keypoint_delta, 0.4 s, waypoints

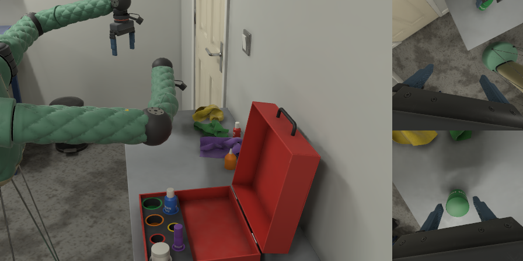R -132 780 1707, 0 100 0, 17 0 -99, 71. L -313 548 1892, 0 100 0, -50 0 -86, 110. Base. Camera 831, 0 45 90, 100 -1 0

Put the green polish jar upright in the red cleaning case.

R500500500502500490498500510 L500500500500500500500500500 B500500500
